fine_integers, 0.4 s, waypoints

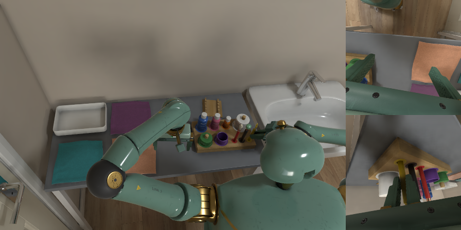R 491 -56 81, 39 59 -70, -84 54 0, 11. L 360 313 181, 0 0 -100, 0 100 0, 110. Base. Camera -127 361 996, 61 -5 -79, -1 -100 6
49111,-5592,8052,-11493,21126,4746,1148,35988,31281,18094,-24,31408,-1,11000,0,0,0

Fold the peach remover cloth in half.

49143,-5590,8072,-11478,21061,4733,2448,35994,31296,18083,-24,31403,-1,11000,1,-2,0
